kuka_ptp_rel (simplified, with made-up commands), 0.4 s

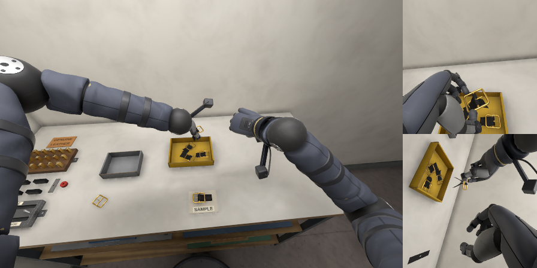R joints 40 37 -37 133 25 -85 -23, 524 -151 243, 67 -36 -65, 45 89 -3, 12, tips 15 27 124, 16 66 125, 6 44 74, -10 40 66, -22 39 60. L joints 106 20 -122 105 50 -61 138, 585 29 161, 17 -36 -92, -89 -46 2, 21, tips 17 -21 107, 17 -70 108, 6 -45 63, -10 -43 56, -22 -42 51. Torso joints 768. Base. Head 0 46. Camera 131 0 620, 69 0 -72, 0 -100 0

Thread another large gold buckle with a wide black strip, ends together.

R: PTP_REL {A1 2.72, A2 0.25, A3 8.71, A4 -10.98, A5 20.00, A6 -5.42, A7 8.04}
R: GRIP(12.9)
L: PTP_REL {A1 -15.30, A2 -4.06, A3 4.14, A4 -8.19, A5 -5.13, A6 -14.01, A7 10.33}
L: GRIP(6.0)
L: SET_thumb({thumb_x 0.0, thumb_y 1.0, thumb_z 0.0})
L: SET_index({index_x -0.4, index_y -1.0, index_z 0.0})
SET_torso({t1 1.0})
